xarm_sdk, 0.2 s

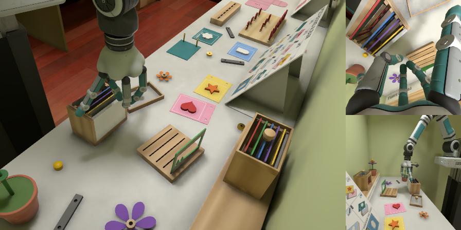R 475 174 148, 4 1 -100, 98 17 4, 13, tips 0 -14 146, 109 -35 133, 9 12 146, -8 11 147, -107 -35 134. Camera 879 -114 593, -46 54 -70, 69 71 10
arm.set_servo_cartesian([475.1, 174.2, 147.6, 177.7, -0.2, 99.9])
arm.set_gripper_position(68)
arm.move_thumb(0.0, -14.2, 146.1)
arm.move_index(109.0, -35.4, 132.8)
arm.move_middle(8.7, 11.9, 146.4)
arm.move_ring(-8.4, 11.3, 146.9)
arm.move_little(-107.5, -34.8, 134.1)

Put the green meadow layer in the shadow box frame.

arm.set_servo_cartesian([520.5, 189.8, 144.6, 177.9, -0.3, 98.5])
arm.set_gripper_position(69)
arm.move_thumb(0.0, -14.3, 146.2)
arm.move_index(112.7, -36.5, 129.3)
arm.move_middle(7.9, 11.7, 146.4)
arm.move_ring(-8.3, 11.3, 146.9)
arm.move_little(-113.5, -36.9, 128.1)
